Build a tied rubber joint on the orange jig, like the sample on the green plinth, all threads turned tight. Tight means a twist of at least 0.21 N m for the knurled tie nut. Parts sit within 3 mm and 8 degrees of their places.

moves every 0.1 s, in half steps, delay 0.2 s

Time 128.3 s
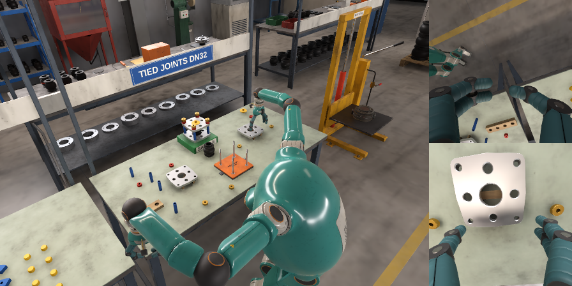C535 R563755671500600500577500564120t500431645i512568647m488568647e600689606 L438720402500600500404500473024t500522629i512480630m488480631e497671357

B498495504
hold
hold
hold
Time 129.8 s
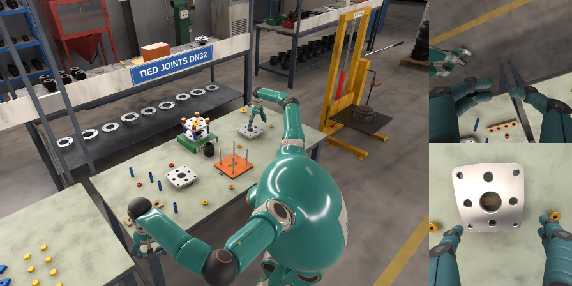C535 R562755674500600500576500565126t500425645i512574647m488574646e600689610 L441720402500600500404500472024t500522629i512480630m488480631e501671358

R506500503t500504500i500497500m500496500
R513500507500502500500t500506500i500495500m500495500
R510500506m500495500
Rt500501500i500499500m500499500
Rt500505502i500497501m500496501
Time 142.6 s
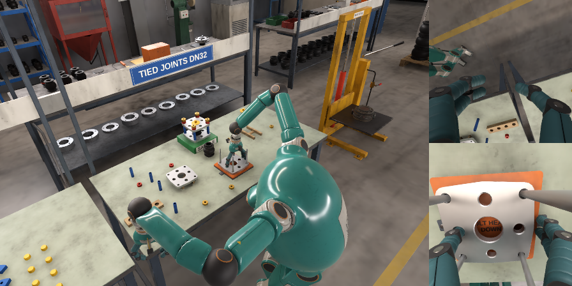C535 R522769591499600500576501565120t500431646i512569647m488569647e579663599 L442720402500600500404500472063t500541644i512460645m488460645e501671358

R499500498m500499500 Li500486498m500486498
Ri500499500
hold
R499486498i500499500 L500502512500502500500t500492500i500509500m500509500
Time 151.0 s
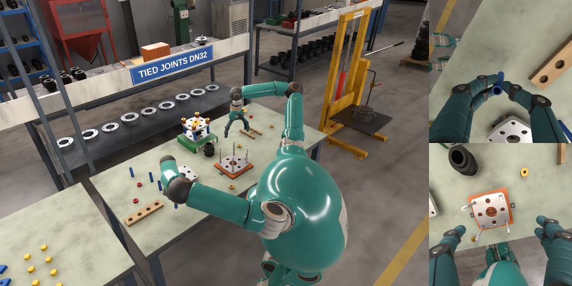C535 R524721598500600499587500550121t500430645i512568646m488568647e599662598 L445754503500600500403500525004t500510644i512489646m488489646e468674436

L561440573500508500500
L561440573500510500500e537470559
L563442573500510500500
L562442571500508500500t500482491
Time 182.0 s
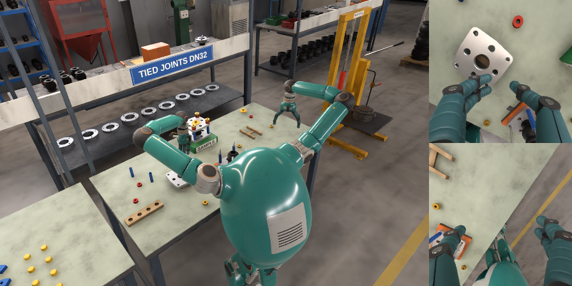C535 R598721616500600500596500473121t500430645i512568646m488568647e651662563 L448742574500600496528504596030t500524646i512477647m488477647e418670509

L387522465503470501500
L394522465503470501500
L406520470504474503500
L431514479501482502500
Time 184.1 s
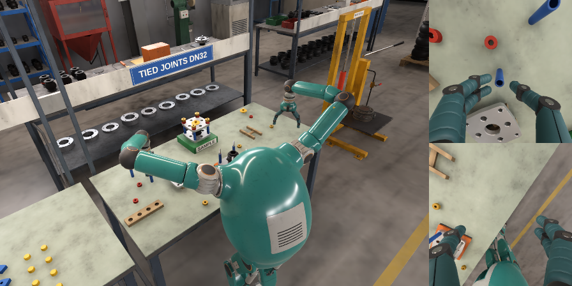C535 R598721616500600500596500473121t500430645i512568646m488568647e651662563 L401758560500600500489500599030t500524646i512477647m488477647e408679488

L500512500
hold
hold
Lt500496500i500504500m500504500
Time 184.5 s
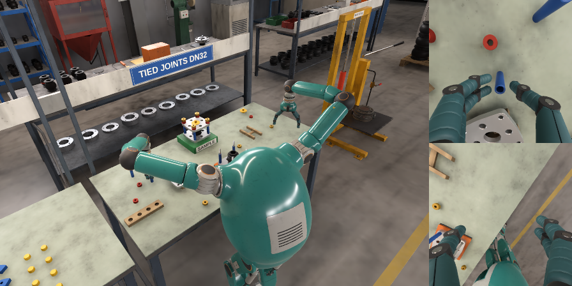C535 R598721616500600500596500473121t500430645i512568646m488568647e651662563 L401762560500600500489500599030t500524646i512477647m488477647e408681489

Lt500495500i500505500m500505500
Lt500495500i500505500
Lt500495500i500505500m500505500
Lt500495500i500505500m500505500
Lt500495500i500505500m500505500
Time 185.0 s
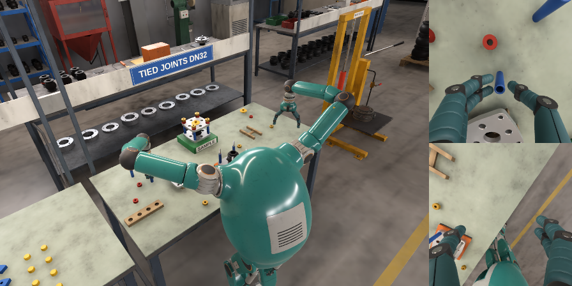C535 R598721616500600500596500473121t500430645i512568646m488568647e651662563 L401762560500600500489500599022t500520646i512481647m488481647e408681489

Lt500495500i500505500m500505500
Lt500495500i500505500m500505500
Lt500493497i500506498m500505498
Lt500484492i500513494m500512495
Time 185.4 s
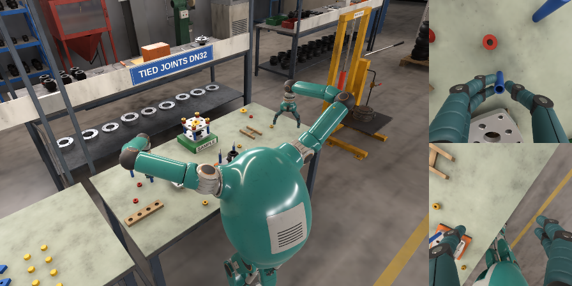C535 R598721616500600500596500473121t500430645i512568646m488568647e651662563 L401762560500600500489500599012t500515646i512486647m488486647e408681489

Lt500481489i500516492m500514493
Lt500484492i500514494m500511495
Li500514494m500512495
Lt500484493i500516494m500513495
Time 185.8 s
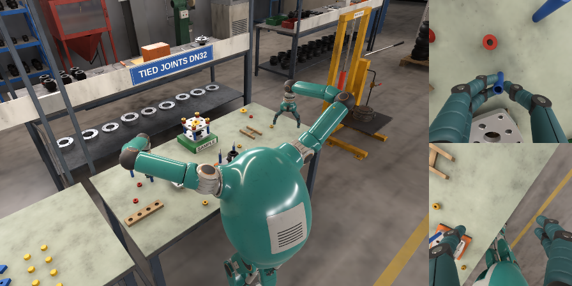C535 R598721616500600500596500473121t500430645i512568646m488568647e651662563 L401762560500600500489500599005t500511644i512488646m488489646e408681489

Lt500483492i500516493
L500496500
L507474501500502500500
L520448503500506500500t500484493i500515494m500511495
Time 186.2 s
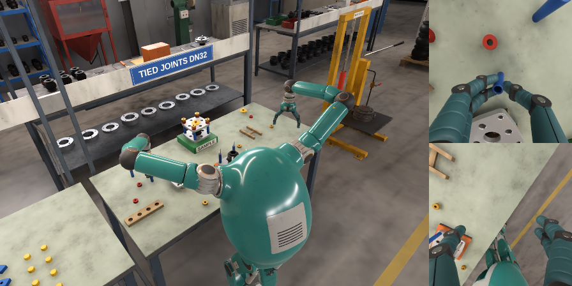C535 R598721616500600500596500473121t500430645i512568646m488568647e651662563 L401762560500600500489500599005t500511644i512488646m488490646e408681489

L554440502500516500500
L589444503500526500500t500486494i500514494m500510496
L609454503500532500500i500513494
L618462506499536498500t500487494m500509496e512474518
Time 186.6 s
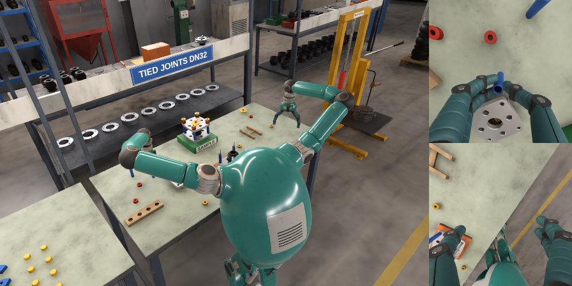C535 R598721616500600500596500473121t500430645i512568646m488568647e651662563 L406754560500600500495500600005t500511645i512488647m488490646e409678487

L619470505499536498500e515474531
L620472507499536498500t500488495i500512495e516476537
L622472506499536498500m500508497
L621476504499536498500
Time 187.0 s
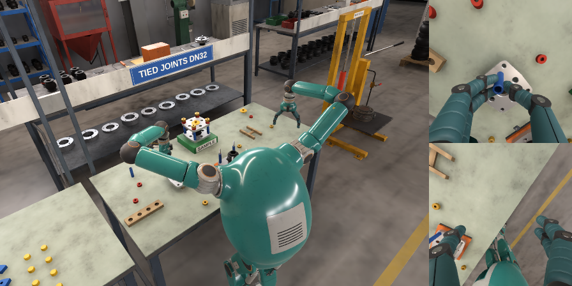C535 R598721616500600500596500473121t500430645i512568646m488568647e651662563 L431745561500600500520500598005t500511645i512488646m488490646e411672490

L619474505500536500500
L619474505500534500500e534474561
L621474504499534498500t500489495i500511496e544470567
L621474504499536498500e548470567
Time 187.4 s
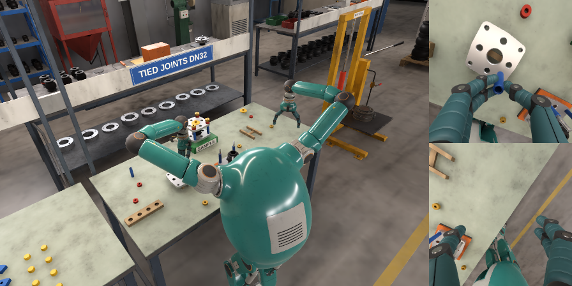C535 R598721616500600500596500473121t500430645i512568646m488568647e651662563 L457739562499600500546500589006t500512645i512489646m488490646e416668501

L619472505501536497500m500507497e554476568
L619474505501536497500i500511495e561478569
L619474505499536498500e572474568
L619474505500534500500
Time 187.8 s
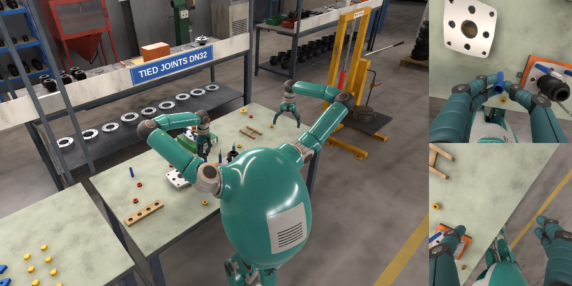C535 R598721616500600500596500473121t500430645i512568646m488568647e651662563 L482734563499600500567500574006t500512645i512488647m488490646e426661516

L610476505502532499500
L598478503501530497500
L570484502499522498500
L542490502499512498500
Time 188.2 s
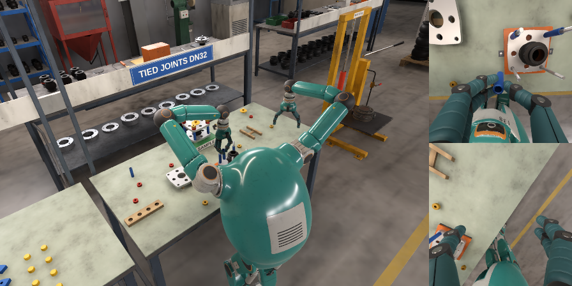C535 R598721616500600500596500473121t500430645i512568646m488568647e651662563 L508728564499600500584501554006t500512645i512488646m488490646e443657530

L522494502502506499500
L510498501
L504500500
L502500499499500498500
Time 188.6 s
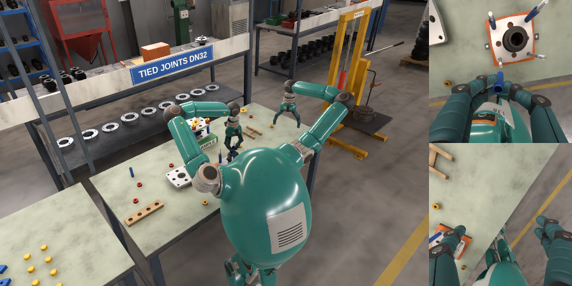C535 R598721616500600500596500473121t500430645i512568646m488568647e651662563 L519726565500600500590500544006t500512645i512488646m488490646e451656535

hold
hold
hold
L492508514498500505500
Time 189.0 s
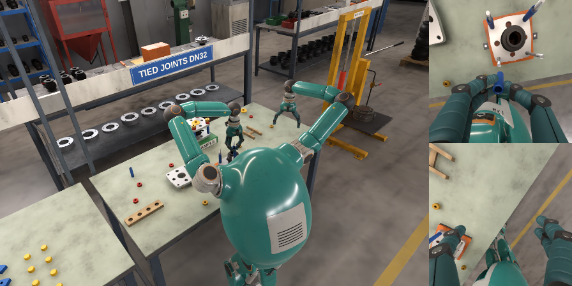C535 R598721616500600500596500473121t500430645i512568646m488568647e651662563 L519726565500600500590500544006t500512645i512488646m488490646e451656536

L486516524498500508500
L488520520497500506500
L494518510
L497518504
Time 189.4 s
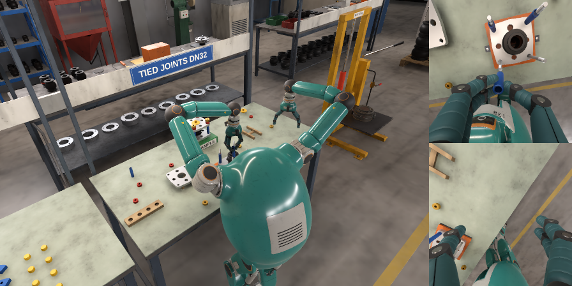C535 R598721616500600500596500473121t500430645i512568646m488568647e651662563 L518727567497600499590503544006t500512645i512488646m488490646e452657537

L500516500
L500510500
hold
hold
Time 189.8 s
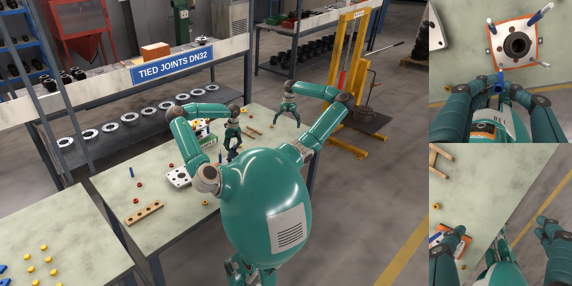C535 R598721616500600500596500473121t500430645i512568646m488568647e651662563 L517731568496600498590504544006t500512645i512488646m488490646e452659539

hold
L500524500
L500548500e507514512
L500568500
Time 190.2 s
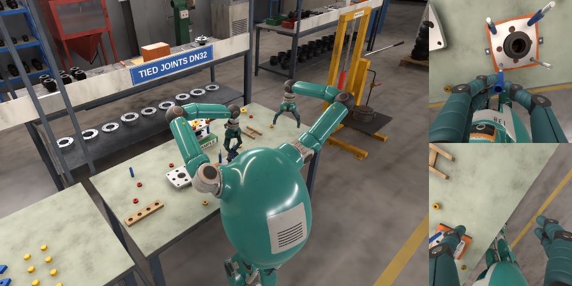C535 R598721616500600500596500473121t500430645i512568646m488568647e651662563 L517732569496600498590504544006t500512645i512488646m488490646e452659539

L500572500
L501572497
L500562500
L500546500
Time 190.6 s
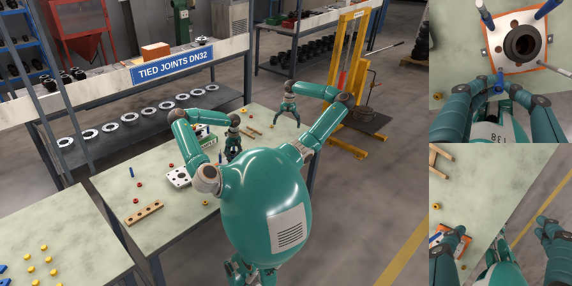C535 R598721616500600500596500473121t500430645i512568646m488568647e651662563 L517746569496600498590504544006t500512645i512488646m488490646e453664542

L499528498
L500514500
L500504500
hold
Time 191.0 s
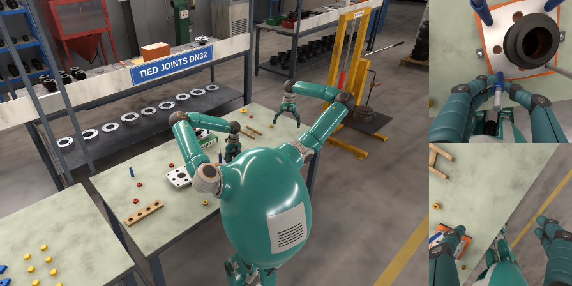C535 R598721616500600500596500473121t500430645i512568646m488568647e651662563 L517755569496600498590504544006t500512645i512489646m488490646e454670545

Li500511495
Lt500491496i500509496m500506498
Lt500497499i500503499m500502499
Lt500501500i500499500m500499500
Lt500502500i500498500m500498500
Lt500503500i500497500m500497500
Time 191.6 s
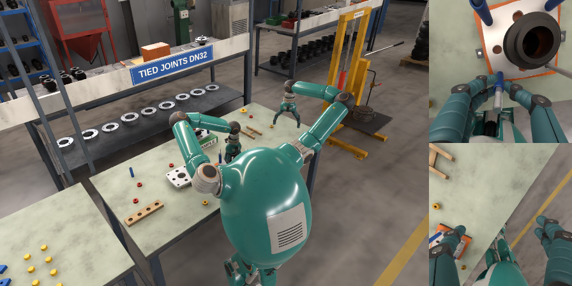C535 R598721616500600500596500473121t500430645i512568646m488568647e651662563 L517755569496600498590504544007t500513645i512488646m488489646e454670545

Lt500504500i500496500m500496500
Lt500508500i500492500m500491500
hold
Li500496500m500495500
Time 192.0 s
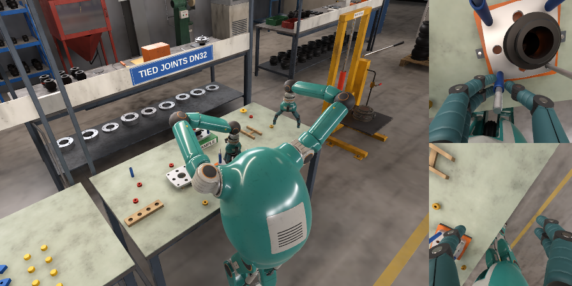C535 R598721616500600500596500473121t500430645i512568646m488568647e651662563 L517755569496600498590504544014t500516645i512484647m488486646e454670545

hold
hold
hold
L500470500
L498440501t500502500i500498500m500497500
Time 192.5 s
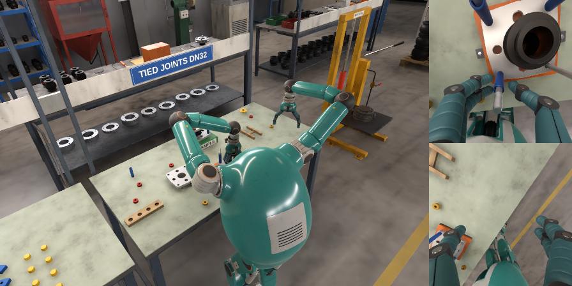C535 R598721616500600500596500473121t500430645i512568646m488568647e651662563 L517755569496600498590504544026t500522645i512479647m488480646e454670545

L485418502500494500500e486454471
L464418502498488501500
L427442504500474500500
L392476507500462500500
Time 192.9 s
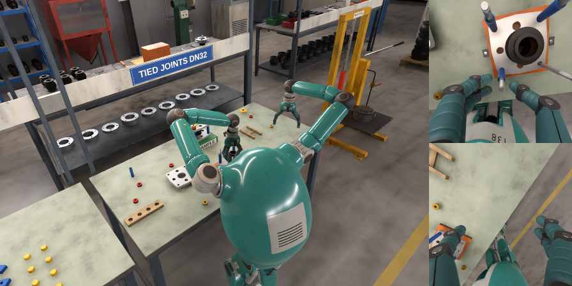C535 R598721616500600500596500473121t500430645i512568646m488568647e651662563 L515742569496600498589504546029t500524645i512478647m488477646e452664542

L374500508500456500500
L371508507500454500500e424506433
L373510506500456500500
L374510508500456500500
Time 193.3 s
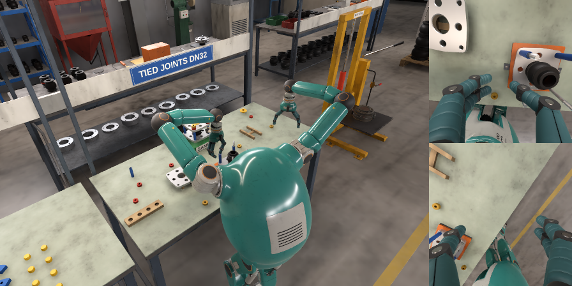C535 R598721616500600500596500473121t500430645i512568646m488568647e651662563 L492737570497600498572503569030t500524645i512477647m488477646e437662530

L371512507500454500500
L371512507501454502500
L373512506501456502500e464514447
L374512508501456502500e472512454
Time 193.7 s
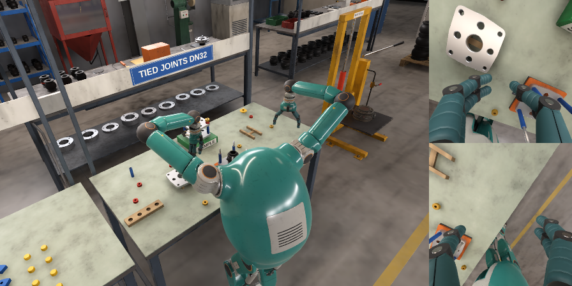C535 R598721616500600500596500473121t500430645i512568646m488568647e651662563 L464739571499600497545503589030t500524645i512477647m488477646e423665515

L374512508501456502500e476516461
L374518508500456500500e478522469
L371516507503454501500e482520476
L373516506501454502500e487518484
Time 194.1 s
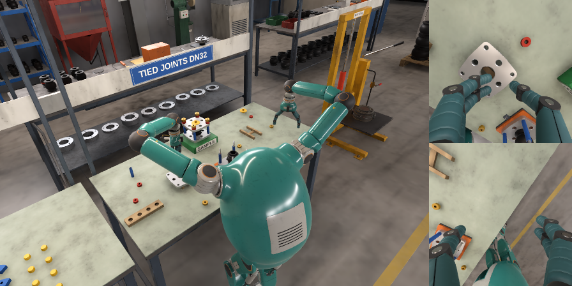C535 R598721616500600500596500473121t500430645i512568646m488568647e651662563 L437742573500600498513502599030t500524645i512477647m488477646e416669505

L375516505501456502500e489520497
L376518507501456502500e494522506
L374518508501456502500e498524517
L376518507501456502500
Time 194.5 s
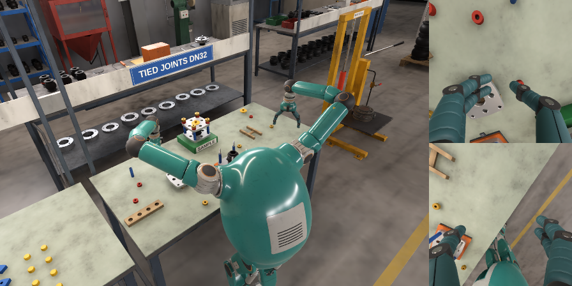C535 R598721616500600500596500473121t500430645i512568646m488568647e651662563 L410746574501600499479502598030t500524645i512477647m488477646e413674501

L382516506502458503500
L395514505502464503500
L422510504501472502500
L452506504501482502500
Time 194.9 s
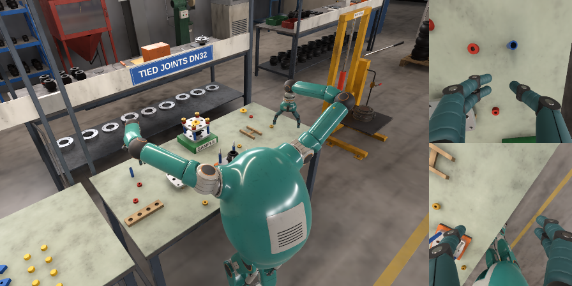C535 R598721616500600500596500473121t500430645i512568646m488568647e651662563 L384749575501600499449501586030t500524645i512477647m488477646e413680507

L474502503501490502500
L489500501
L497500502
L498500501
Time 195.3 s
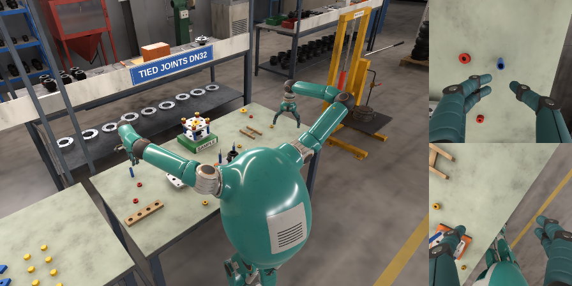C535 R598721616500600500596500473121t500430645i512568646m488568647e651662563 L374750576501600500439500579030t500524645i512477647m488477646e415686513

hold
hold
hold
L488512491
L477526483
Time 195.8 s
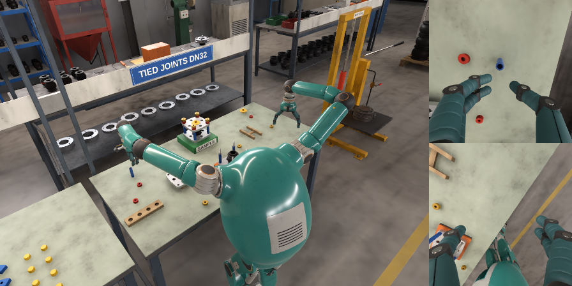C535 R598721616500600500596500473121t500430645i512568646m488568647e651662563 L374751576500600500439500580030t500524645i512477647m488477646e415686514

L474534482
L482532487
L492528493
L496526497
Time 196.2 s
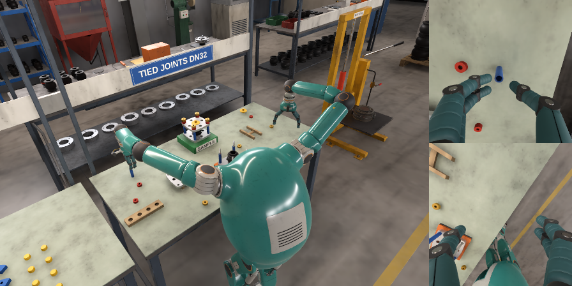C535 R598721616500600500596500473121t500430645i512568646m488568647e651662563 L370756573501600500439500580030t500524645i512477647m488477646e414689513

L499524498
L499520498
L500512500
hold
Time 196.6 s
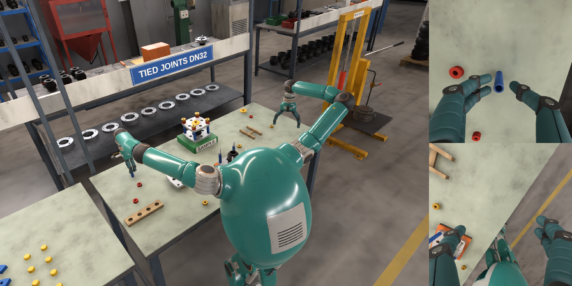C535 R598721616500600500596500473121t500430645i512568646m488568647e651662563 L369761573500600500439500580030t500524645i512477647m488477646e413692513

hold
Lt500496500i500504500m500503500
Li500505500m500504500
Lt500495500i500505500
Lt500496500i500505500m500504500
